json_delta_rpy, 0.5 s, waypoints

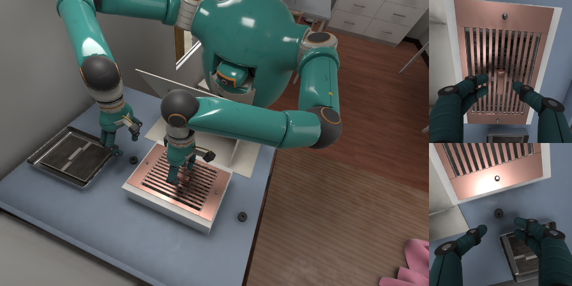R 550 -168 106, 4 0 -100, 99 -15 4, 45, tips 0 -32 145, 12 31 146, -12 31 147. L 553 29 109, 3 0 -100, 100 8 3, 41, tips 0 30 146, 12 -29 147, -12 -28 147. Base. Camera 779 188 606, -58 -20 -79, -44 89 10

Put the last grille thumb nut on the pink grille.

{"right": {"position": {"x": -0.3, "y": 1.9, "z": -27.1}, "rotation": {"roll": -0.6, "pitch": 3.0, "yaw": 4.2}, "thumb": {"thumb_x": 0.0, "thumb_y": 0.0, "thumb_z": -0.1}, "index": {"index_x": 0.0, "index_y": -0.3, "index_z": -0.1}, "middle": {"middle_x": 0.0, "middle_y": -0.7, "middle_z": -0.1}}, "left": {"position": {"x": -20.7, "y": 82.2, "z": 5.5}, "rotation": {"roll": -0.2, "pitch": 0.7, "yaw": 19.4}, "grip": 0.36, "thumb": {"thumb_x": 0.0, "thumb_y": 2.0, "thumb_z": -0.1}, "index": {"index_x": 0.0, "index_y": -2.6, "index_z": 0.1}, "middle": {"middle_x": 0.0, "middle_y": -2.4, "middle_z": 0.1}}, "base": {"forward": -0.3, "left": 0.2, "turn_left": 0.0}}
